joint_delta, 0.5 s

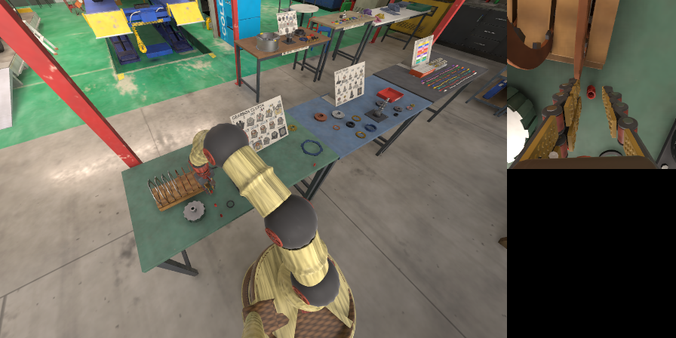R joints -27 35 27 81 0 37 -3, 595 286 42, -1 0 -100, 50 -87 0, 28. Torso joints 305. Base. Camera 51 177 926, 56 -16 -81, -27 -96 1

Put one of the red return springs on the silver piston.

R498503504500495490501500 B500500500
